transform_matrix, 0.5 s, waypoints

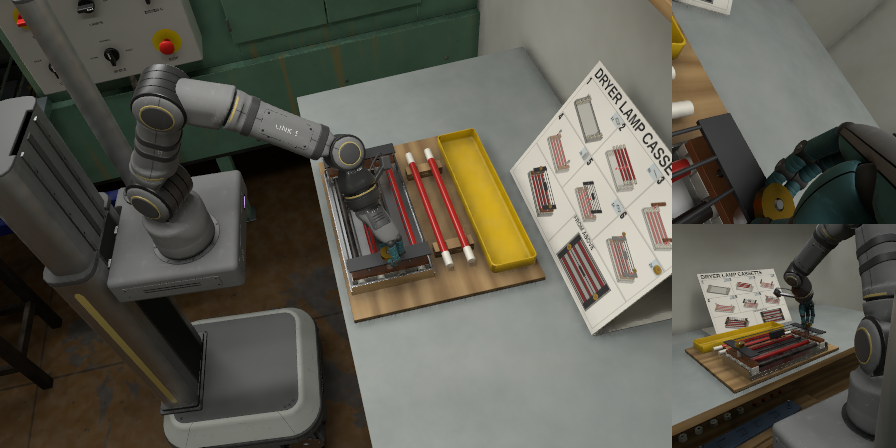R 489 -164 97, -1 1 -100, 42 -91 -1, 22, tips 13 22 104, 20 56 105, 5 57 105. Base. Camera 460 -816 1009, -6 63 -78, 99 -8 -13
matrix: 0.906 0.424 -0.010 0.489 0.424 -0.906 0.005 -0.164 -0.007 -0.009 -1.000 0.097; gripper: 0.022; thumb: 0.013 0.022 0.104; index: 0.020 0.056 0.105; middle: 0.005 0.057 0.105
base: 0.000 0.000 0.000

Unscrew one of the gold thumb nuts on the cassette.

matrix: 0.133 0.991 -0.014 0.488 0.991 -0.133 0.001 -0.163 -0.001 -0.014 -1.000 0.098; gripper: 0.007; thumb: 0.013 0.036 0.101; index: 0.019 0.049 0.104; middle: 0.005 0.050 0.103
